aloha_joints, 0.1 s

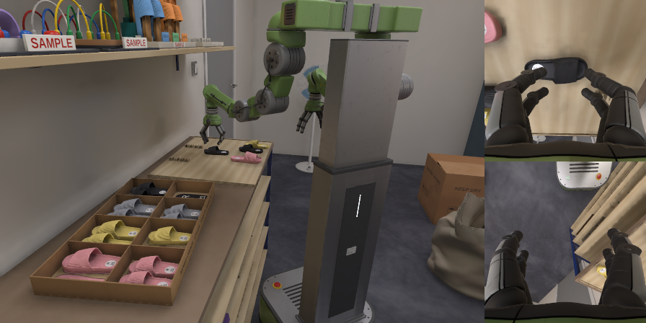R joints -9 -53 88 84 105 165 23, 355 -156 162, 0 0 -100, 0 100 0, 126, tips 18 -74 147, 18 74 147, -18 74 147, -18 -74 147. L joints 12 20 36 47 134 129 -3, 593 304 77, 0 0 -100, 58 82 0, 57, tips 18 36 146, 18 -36 146, -18 -36 147, -18 37 147. Torso joints 764. Base. Camera -937 809 575, 85 -38 -36, -40 -92 1
[0.204, 0.347, 0.632, 0.814, 2.336, 2.247, -0.055, 0.45, 0.018, 0.036, 0.146, 0.018, -0.036, 0.146, -0.018, -0.036, 0.147, -0.018, 0.037, 0.147, -0.152, -0.926, 1.532, 1.459, 1.828, 2.880, 0.409, 1.00, 0.018, -0.074, 0.147, 0.018, 0.074, 0.147, -0.018, 0.074, 0.147, -0.018, -0.074, 0.147, 0.764, 0.000, 0.000, 0.000]

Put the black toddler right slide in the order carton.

[0.207, 0.354, 0.605, 0.798, 2.374, 2.187, -0.021, 0.45, 0.018, 0.037, 0.146, 0.018, -0.036, 0.146, -0.018, -0.036, 0.147, -0.018, 0.037, 0.147, -0.152, -0.933, 1.546, 1.452, 1.827, 2.881, 0.408, 1.00, 0.018, -0.074, 0.147, 0.018, 0.074, 0.147, -0.018, 0.074, 0.147, -0.018, -0.074, 0.147, 0.763, 0.000, 0.000, 0.000]
